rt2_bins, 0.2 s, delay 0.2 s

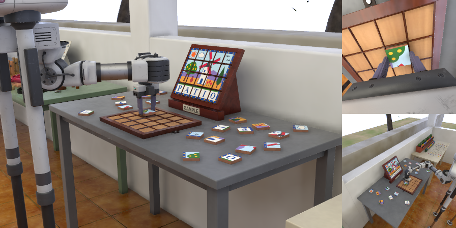R 713 137 40, 1 0 -100, 100 0 1, 55. Base. Camera -317 -1448 512, 57 78 -25, 80 -60 -3

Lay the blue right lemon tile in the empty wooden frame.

0 128 128 128 128 128 128 92 128 128 128
